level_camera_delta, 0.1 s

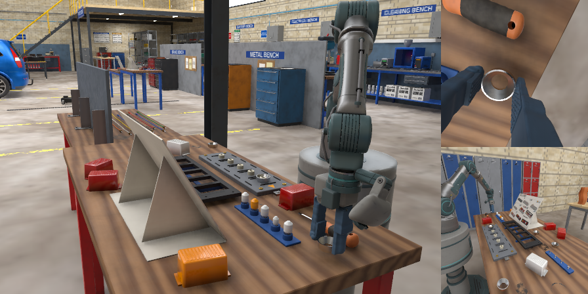R 252 405 712, -1 100 0, 51 0 -86, 45. Base. Camera 1301, 0 25 97, 100 -1 0

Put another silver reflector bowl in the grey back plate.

R492460532500500500493 B500500500
